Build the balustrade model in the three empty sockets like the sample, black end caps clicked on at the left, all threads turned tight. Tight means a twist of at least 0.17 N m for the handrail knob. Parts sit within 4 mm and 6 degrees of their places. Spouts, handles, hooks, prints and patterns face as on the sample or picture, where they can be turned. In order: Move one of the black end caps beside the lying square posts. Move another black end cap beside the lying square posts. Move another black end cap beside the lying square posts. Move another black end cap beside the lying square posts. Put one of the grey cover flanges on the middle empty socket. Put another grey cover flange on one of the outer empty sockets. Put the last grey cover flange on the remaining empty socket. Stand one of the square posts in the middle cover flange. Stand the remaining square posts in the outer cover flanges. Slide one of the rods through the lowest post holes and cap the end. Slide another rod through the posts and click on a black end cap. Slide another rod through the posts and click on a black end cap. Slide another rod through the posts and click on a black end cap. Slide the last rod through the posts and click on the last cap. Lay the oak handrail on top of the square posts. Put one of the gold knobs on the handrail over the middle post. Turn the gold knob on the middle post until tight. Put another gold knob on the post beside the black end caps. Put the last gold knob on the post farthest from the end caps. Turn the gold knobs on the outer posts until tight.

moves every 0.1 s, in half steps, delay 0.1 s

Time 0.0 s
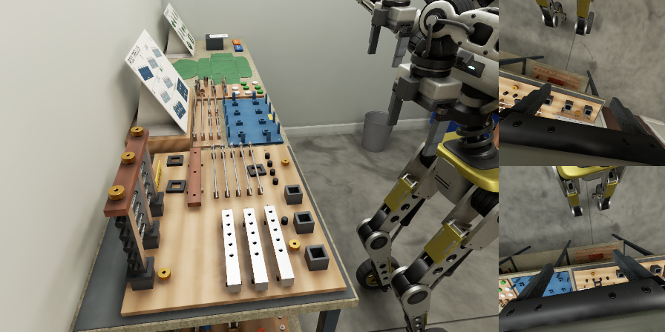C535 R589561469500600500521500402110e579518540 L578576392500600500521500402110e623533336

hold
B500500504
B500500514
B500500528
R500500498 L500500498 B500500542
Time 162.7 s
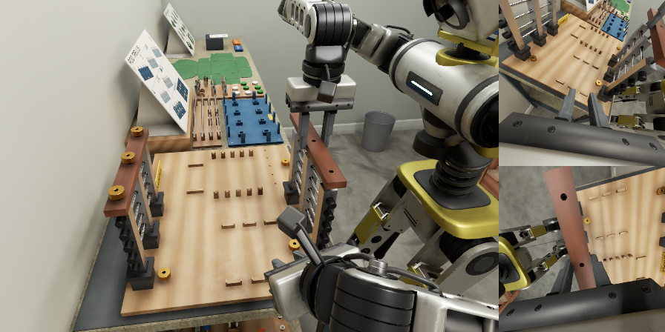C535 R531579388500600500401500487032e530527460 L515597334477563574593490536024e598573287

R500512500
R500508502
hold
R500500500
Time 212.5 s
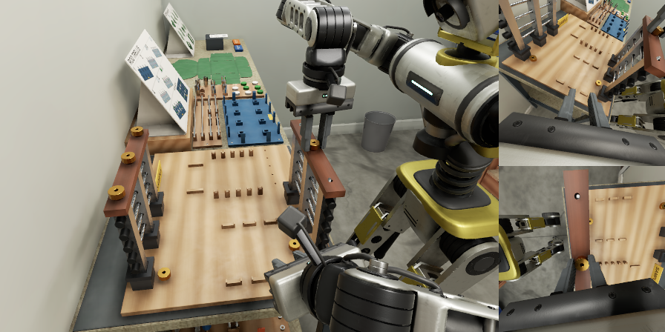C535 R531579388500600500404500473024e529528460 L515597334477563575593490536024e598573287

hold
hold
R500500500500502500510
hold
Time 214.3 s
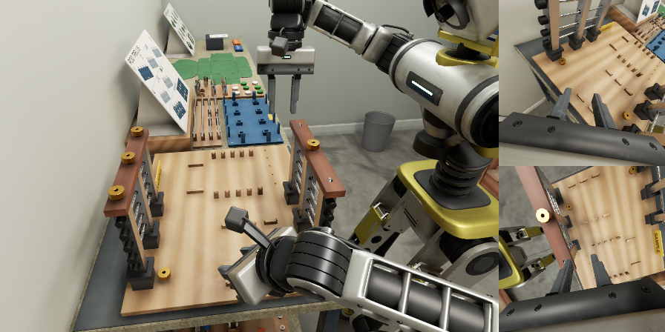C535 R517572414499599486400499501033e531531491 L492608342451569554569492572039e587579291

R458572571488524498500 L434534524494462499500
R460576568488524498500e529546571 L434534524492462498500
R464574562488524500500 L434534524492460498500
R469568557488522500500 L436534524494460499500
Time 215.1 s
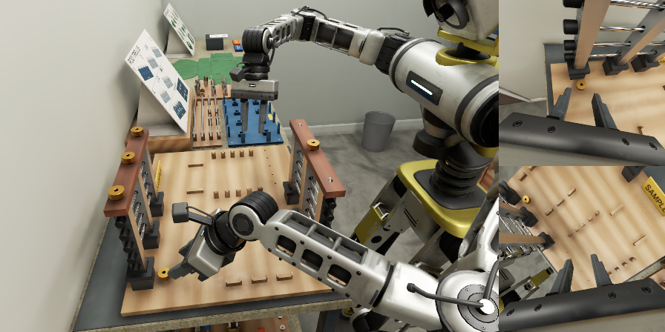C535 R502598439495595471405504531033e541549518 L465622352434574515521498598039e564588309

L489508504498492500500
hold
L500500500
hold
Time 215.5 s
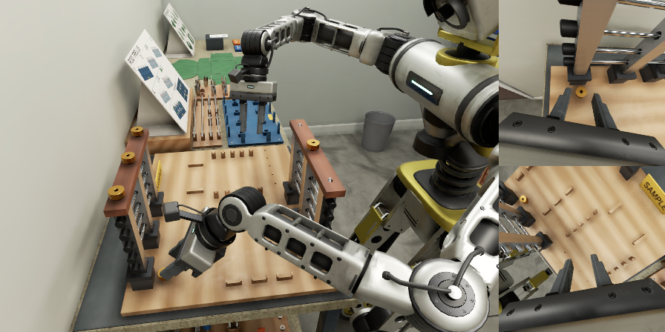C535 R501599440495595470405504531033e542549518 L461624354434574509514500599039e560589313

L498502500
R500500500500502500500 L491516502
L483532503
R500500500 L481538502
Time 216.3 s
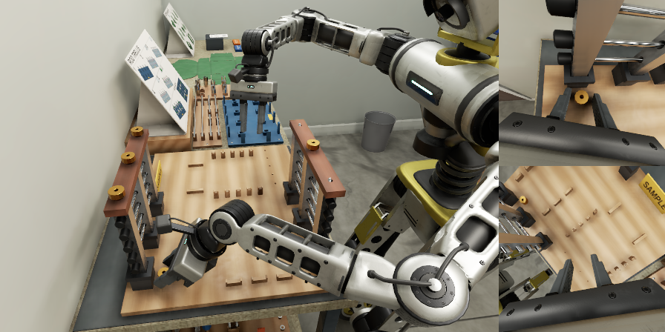C535 R501599440494595470405504532033e542549518 L457632354434574509514500599039e558591318

L500498500500498500461
L500500500
L500500500
hold
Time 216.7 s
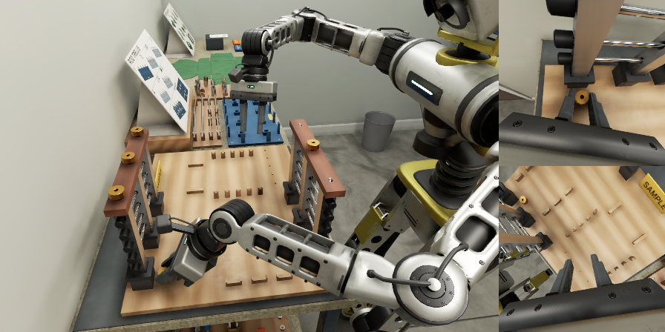C535 R501599440494595470405504532033e542549518 L457632354434574508513500599024e558591318

L502498498
L511484498
L521466498502502500500
L535446499502508500500
L549436499500514500500
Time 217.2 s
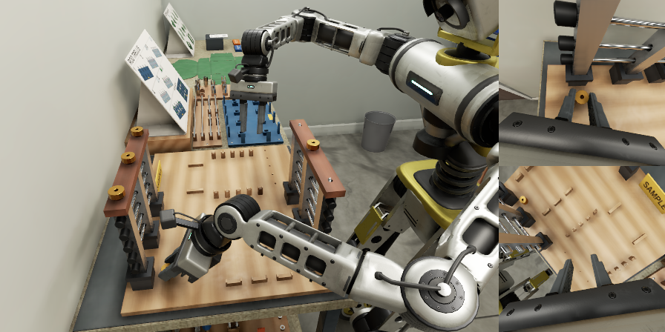C535 R501599440494595470405504532033e542549518 L460627354434574510514500599024e560591316

L564428504500522500500
L575424510500532500500
L579422511500536500500
L581422512500538498500
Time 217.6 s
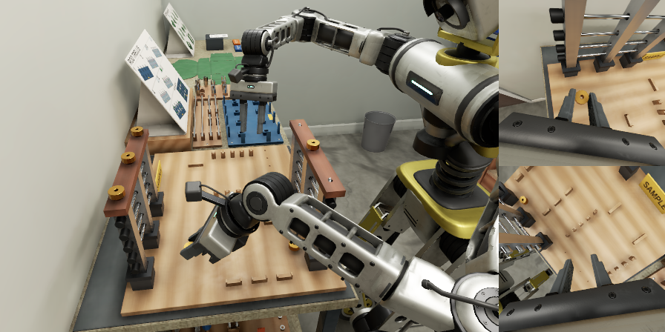C535 R501599440494595470405504532033e542549518 L474612355436574521532500595024e567585305

L583422512500538498500
L583422512500538500500
L584422510500538500500
L584422510500538498500
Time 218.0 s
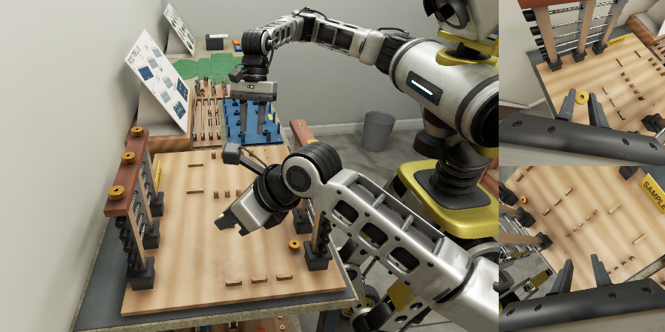C535 R501599440494595470405504532033e542549518 L491595358444574537555500583024e575578296

L583422512500540498500
L585424512500540500500
L590434511500538500500
L595446512500538500500
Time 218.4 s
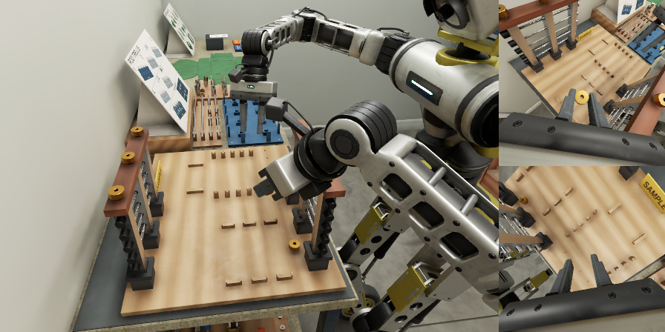C535 R501599440494595470405504532033e542549518 L509580360456574551576500565024e582571291

L597462513502538498500
L595478512502534498500e549480481
L577490511500526498500e544480484
L553496508500518500500e530486492
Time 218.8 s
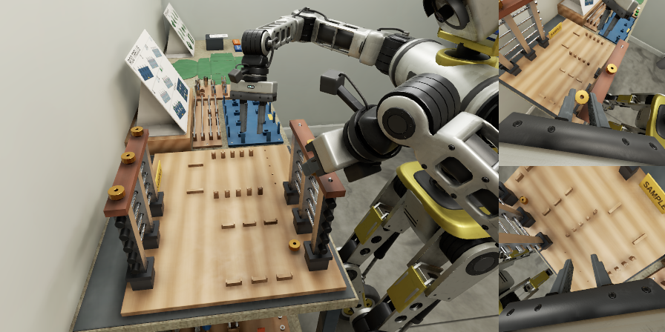C535 R501599440494595470405504532033e542549518 L529573363471574560590500544024e591567287

L526500505500512500500e513494496
L508502502e502504498
hold
hold
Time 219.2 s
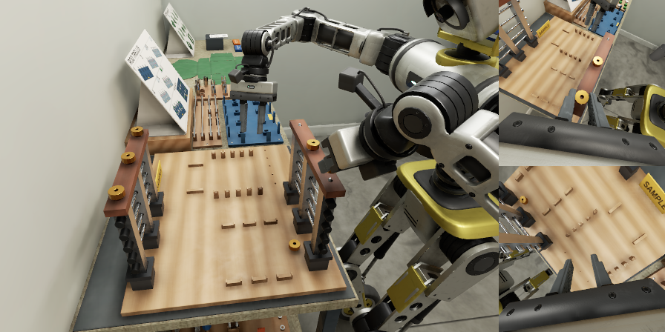C535 R501599440494595470405504532033e542549518 L534573364475575562593500538024e595565286

L500508498
L500516498
L500518500
L500514500
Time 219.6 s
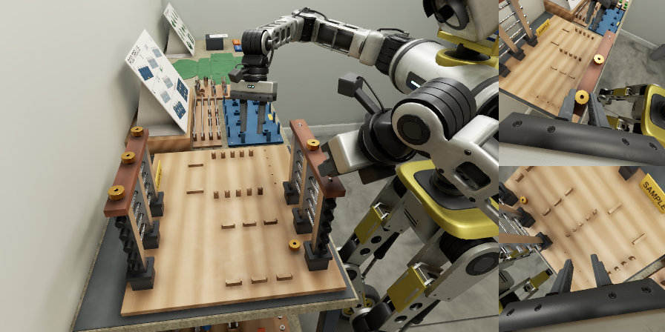C535 R501599440494595470405504532033e542549518 L534575364475574562593500538024e596565286

L500512500
L500510500500502500500
L500508500500514500500
L500508500500528500500
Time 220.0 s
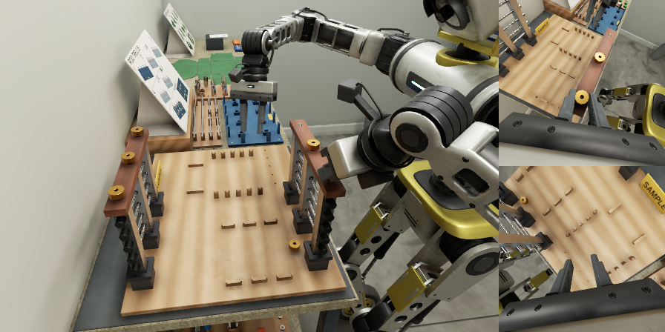C535 R502599440494595470405504532033e542549518 L534576364476574562593500536024e597566286

L500508500500534500500
L500506500500534500500
L500500500498522500500
L500494500
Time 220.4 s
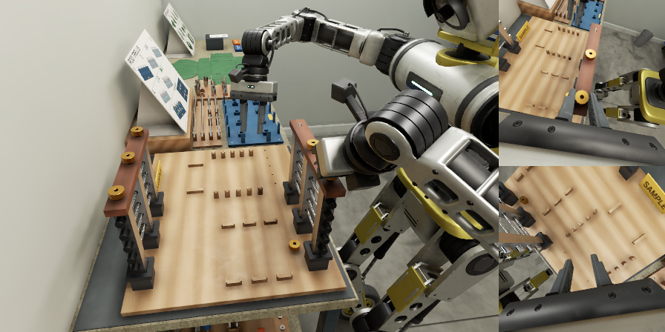C535 R502599440494595470405504532033e542549518 L534576364490574567599500514024e591568287

hold
L500494500500500500500
hold
hold
L500496498
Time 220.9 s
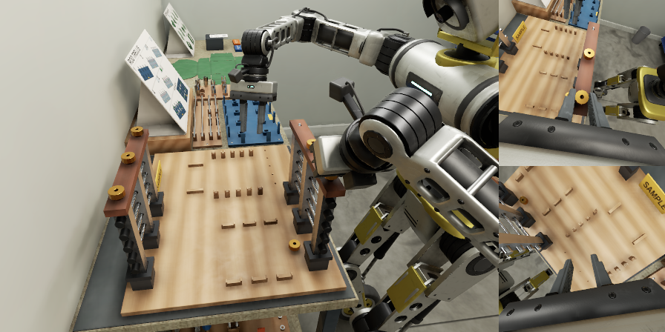C535 R501599440494595470405504532033e542549518 L534576364491574566599500513024e589569288

L500498498500500500510
L500500498
hold
L500502500
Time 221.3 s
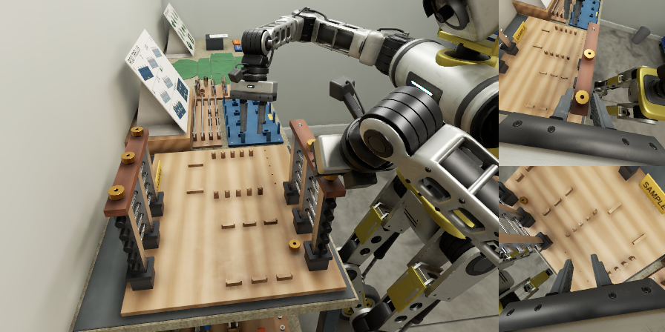C535 R501599440494595470405504532033e542549518 L534576364491574566599500513034e589569288

hold
hold
R496504487498494500496 L500484500498498500500
R494508470494486499500 L500466500496494497500
R489516451492478498500 L498466500493486495500
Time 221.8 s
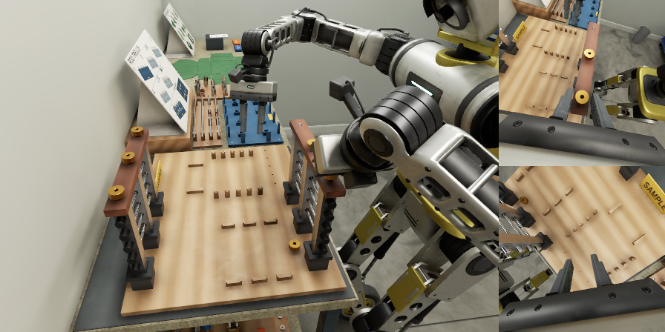C535 R501599439495595470405505531029e541550517 L534575364491575566599500514034e589568288

R484522436490472500500 L498478500488480489500
R482524425488468500500 L498492500484474487500
R483524421486466497500e462518444 L498498500482470486500
R484526424486466497500 L498500500480470486500
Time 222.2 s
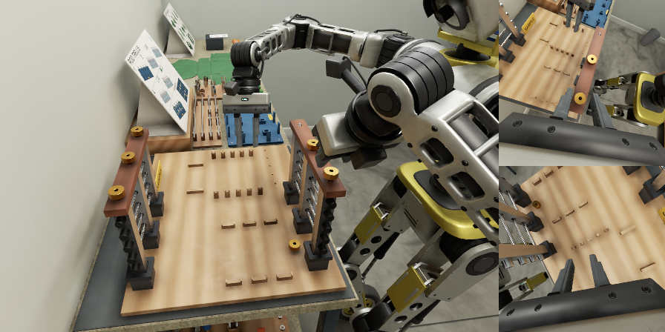C535 R498603426502593463401507511029e534553509 L534570364488580558596495527034e584565289

R486526424486466497500 L500502500480470486500
R494526426486466497500 L498504500482470486500
R502522427486466499500 L498502498482470486500
R516524430488466500500 L500502498480470486500
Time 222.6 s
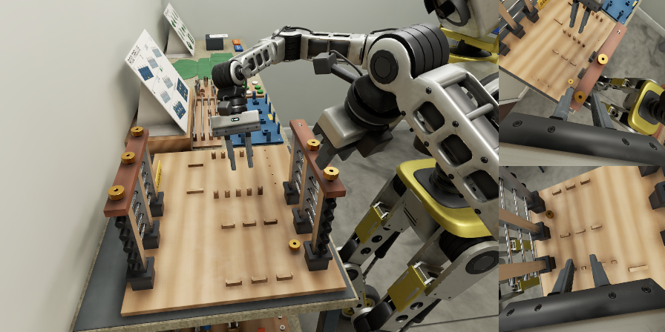C535 R496609410515589456402510485029e527559494 L534570364485589543587490549034e578561291

R525524434488466500500 L500502498480468486500
R537522436486466497500 L500500498482468486500
R546522440486466497500 L500500498482470486500e479462516
R554522441486466497500 L502502500480470486500e483450515
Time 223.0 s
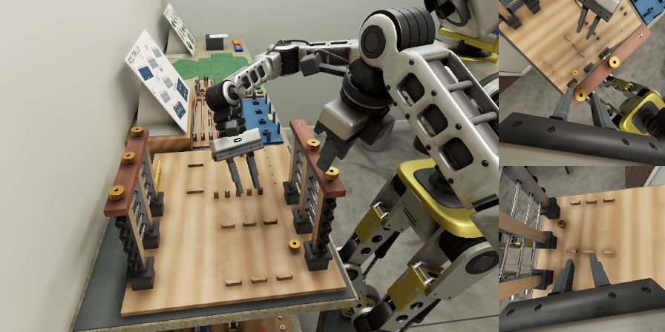C535 R501614396528584454409508460029e524565482 L534570363487595527572490569034e571557295

R558522442486466497500 L502500498480470486500e487446516
R558520442488466500500e499518453 L502500498482470486500e491446515
R560520444488466500500 L502500498482470486500e493448515
R557520448488468498500 L502500498484474489500e493454517
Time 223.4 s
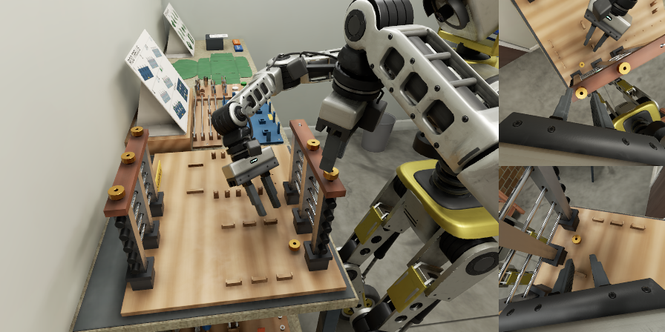C535 R513618383541579455422505437029e524571472 L534571363493599511554494584034e569546298

R550520453488472498500 L502500500487480491504e495460515
R538514462490478498500 L502500500491486494500
R525508476494486499500 L502500500495490495500e501480506
R512504488498492500500
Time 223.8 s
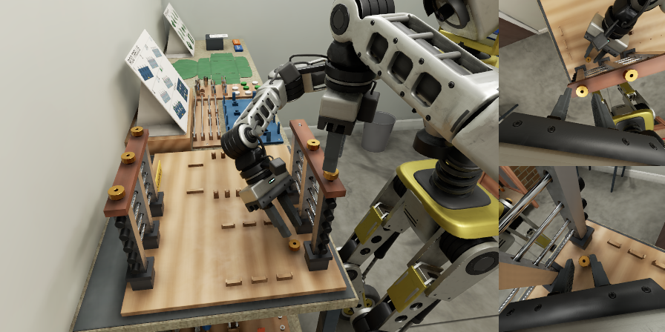C535 R524622373552575458437500422029e525575462 L534571363499600501540500592038e567537301

hold
hold
hold
hold
hold
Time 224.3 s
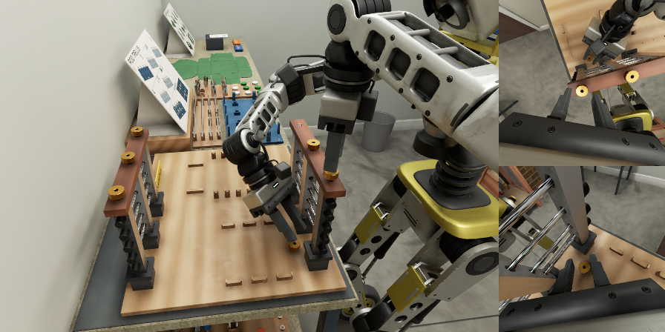C535 R526623372553574459440499420029e525576460 L535571363500600500538500593038e567536302

R498520502500502498500
R497538504500504498500
R500544502
R500538500
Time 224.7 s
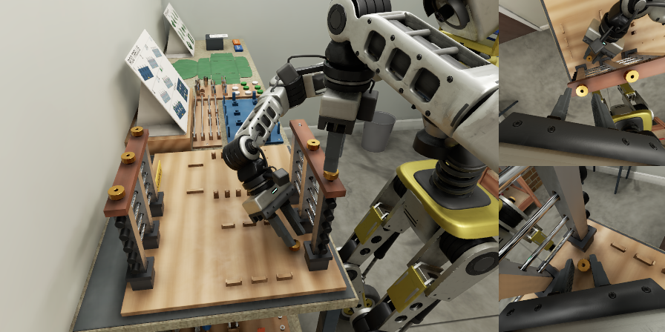C535 R525628372553574459439500421029e526578460 L535571363500600500538500593038e567536302

R500524500
R500510500
hold
R500500500502500500470
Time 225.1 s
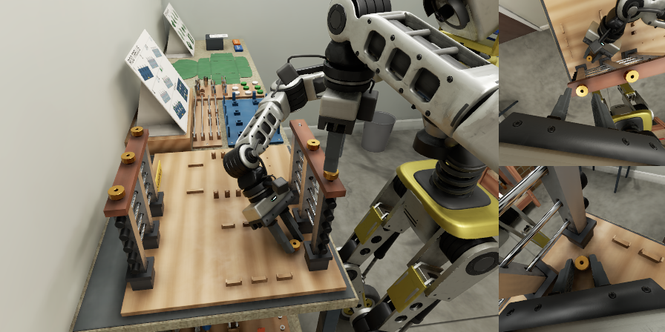C535 R525632372553574459439500421029e527581460 L535571363500600500538500593038e567536302

hold
hold
hold
R500496500
R500482500
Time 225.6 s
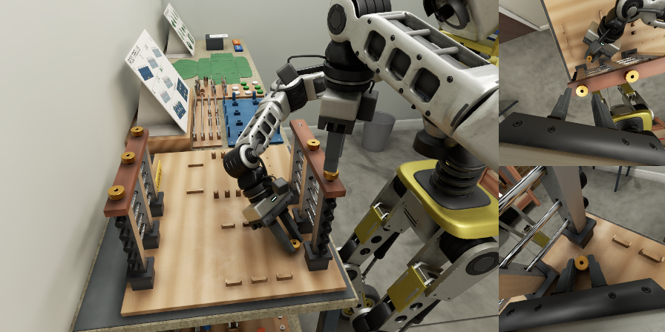C535 R525632372553574459439500421024e527580459 L535571363500600500538500593038e567536302

R498462500
R488444498
R474430497
R456424498
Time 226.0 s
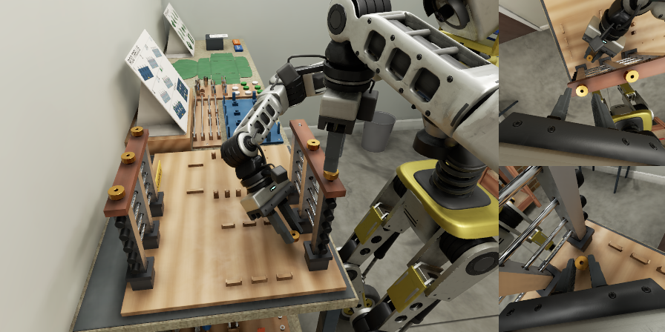C535 R524623372553574459439500421024e526577460 L535571363500600500538500593038e567536302

R441420499
R444418516
R458418537
R476424561
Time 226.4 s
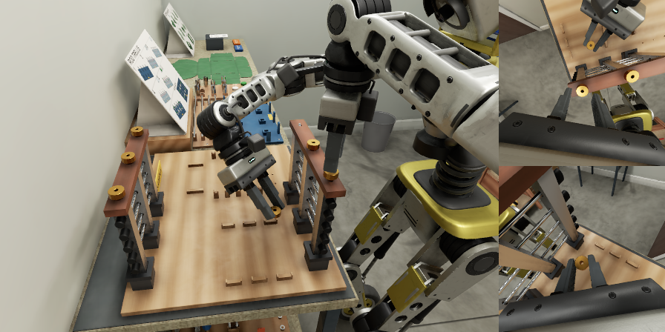C535 R513606374553574459439501421024e524568455 L535571363500600500538500593038e567536302

R494428574
R501432580
R503432580
R505432580
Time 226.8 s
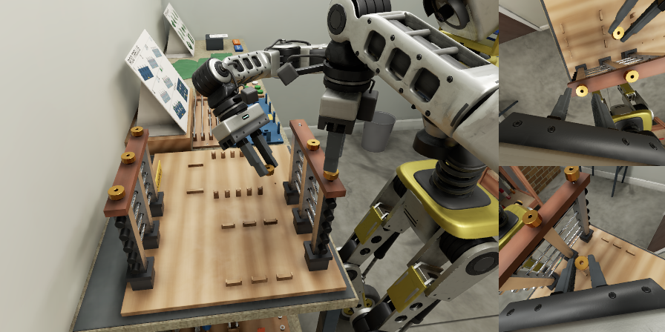C535 R511591389553574459438500421024e522561469 L535571363500600500538500593038e567536302

R507432579e509468569
R520438577e513472570
R537444570e517478570
R561462553e520490567
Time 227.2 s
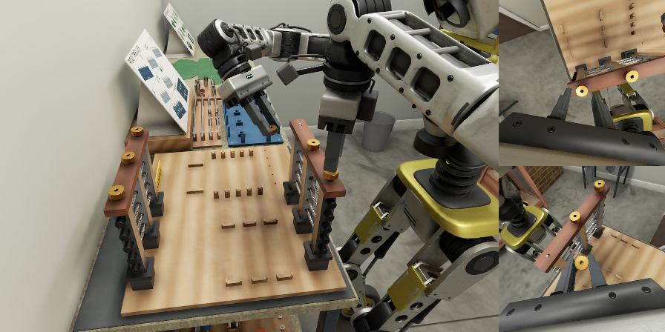C535 R514577406553574459438500421024e524555484 L535571363500600500538500593038e567536302

R573476534e520496557
R566490517e515500540
R546498507e510500524
R522500502
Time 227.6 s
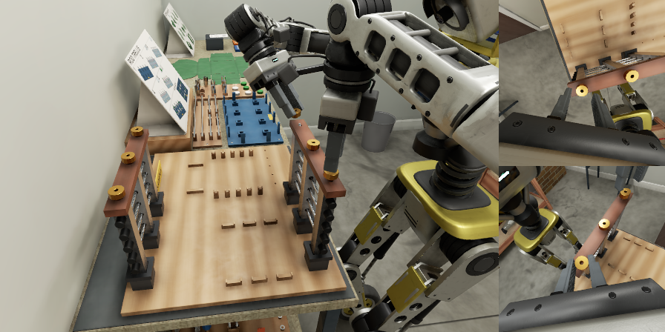C535 R527572413553575459438500421024e528554496 L535570363500600500538500593038e567536302

R506502501
hold
R500500498
hold
hold
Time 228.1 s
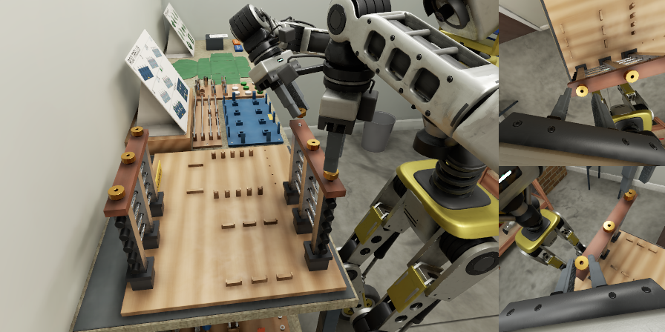C535 R529573413553574459439500421024e528553498 L535571363500600500538500593038e567536302

R500508500
R500518500
R500518500
R500514500
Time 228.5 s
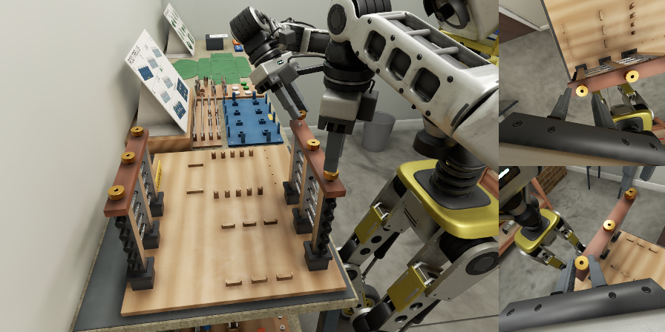C535 R529574413553574459439500421024e529554498 L535571363500600500538500593038e567536302

R500512500
R500512500500502500500
R500506500500514500500
R498506500500528500500
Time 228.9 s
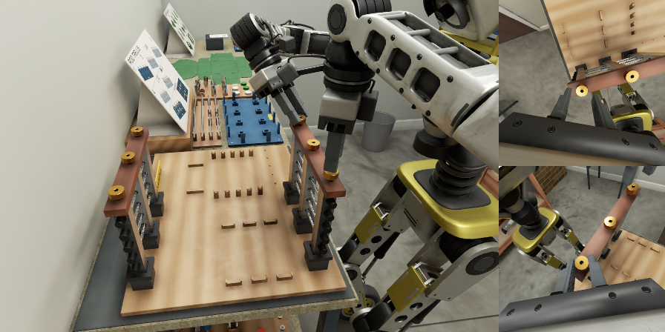C535 R529577413553574459438500421024e529556499 L535571363500600500538500593038e567536302

R498506500500536500500
R498504500500534500500
R498498500500522500500
R498494500
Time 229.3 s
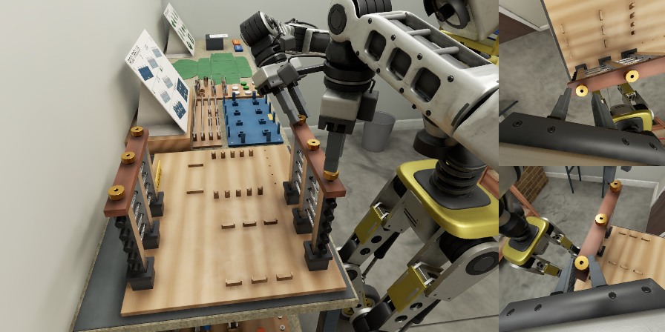C535 R529577413543574448423500437024e532556505 L535571363500600500538500593038e567536302

R500492500
hold
R500492500
hold
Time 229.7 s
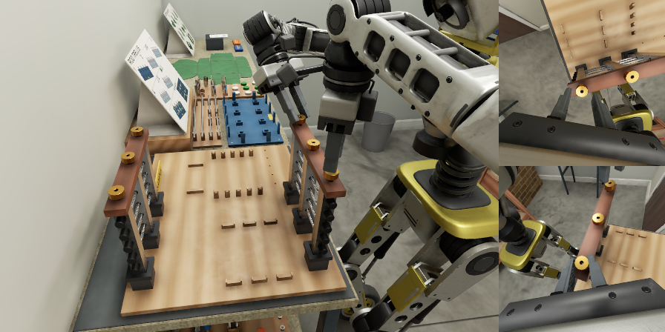C535 R529577413541574447420500440024e533555506 L535571363500600500538500593038e567536302

L500500500
R500494502500500500510 L500502500
R500498500 L502514500
R500504500 L502526498
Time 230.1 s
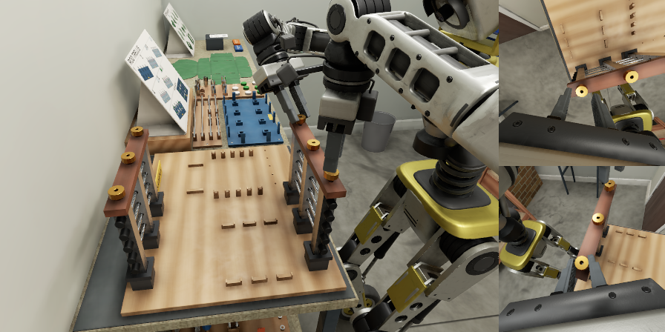C535 R529576412541574447420500440033e532555506 L534571363500600500538500593038e567536302

R500508498504500503500 L500522498
R500506500507500505500 L500510500
R502504500513500509500
R500504500518500514500 L500502500
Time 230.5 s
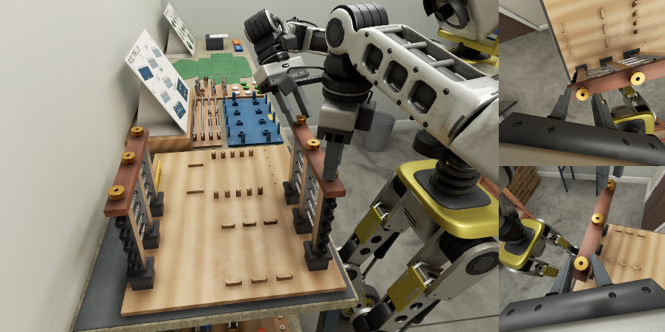C535 R529577412539576448420500440034e532554505 L535575363500600500538500593038e568538301

R500504500523500517500 L500514500500502500500
R500504500527500519500 L500524498500494500500
R500504502527500519500 L500520498498458500500
R500502502527500519500 L500506500500420500500
